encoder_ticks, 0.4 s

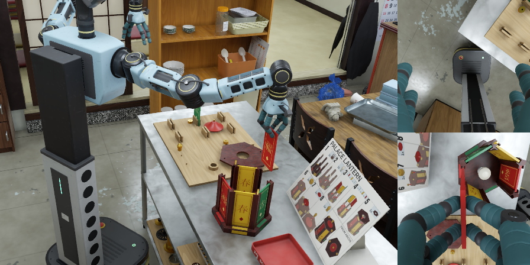R joints 110 102 -75 49 -117 112 -24, 170 -770 374, 0 1 -100, -82 57 0, 0, tips 19 -8 130, 19 7 131, -19 8 129, -19 -8 129. L joints 119 32 -95 96 -65 97 -25, 441 92 442, 0 0 -100, 0 -100 0, 112, tips 19 66 131, 19 -66 131, -19 -66 131, -19 66 131. Torso joints 809. Base. Camera -1047 -1258 1126, 72 47 -52, 57 -82 5
3300,3204,1191,2600,718,3323,1771,0,19,-8,130,19,7,131,-19,8,129,-19,-8,129,3396,2408,965,3143,1311,3153,1765,112,19,66,131,19,-66,131,-19,-66,131,-19,66,131,809,0,0,2048

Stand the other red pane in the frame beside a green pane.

3296,3252,1101,2653,796,3259,1809,0,19,7,123,19,-17,116,-19,-9,120,-19,9,120,3396,2408,965,3144,1311,3153,1765,112,19,66,131,19,-66,131,-19,-66,131,-19,66,131,809,0,0,2048
